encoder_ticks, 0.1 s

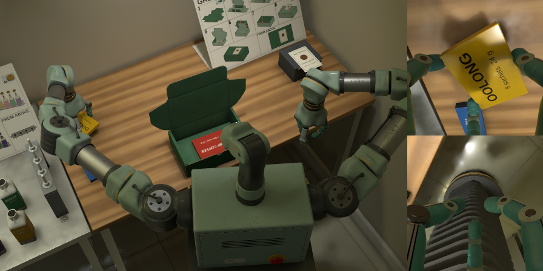R joints 118 51 -111 131 -105 96 18, 368 -220 950, 0 0 -100, -87 -50 0, 28, tips 0 -22 147, 19 11 147, -19 11 147. L joints 99 54 -119 54 -100 91 -71, 551 540 849, 0 0 -100, 75 -66 0, 83, tips 0 55 148, 39 -25 146, -39 -26 146. Torso joints 297. Base. Camera -592 95 2262, 60 1 -80, -5 -100 -4
3387,2623,789,3541,853,3135,2247,28,0,-22,147,19,11,147,-19,11,147,3178,2662,698,2667,913,3079,1242,83,0,55,148,39,-25,146,-39,-26,146,297,0,0,2048

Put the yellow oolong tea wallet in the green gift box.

3387,2623,789,3541,853,3135,2248,28,0,-21,147,19,11,147,-19,11,147,3271,2748,681,2905,843,3106,1411,68,0,42,148,36,-17,145,-36,-17,145,297,0,0,2048
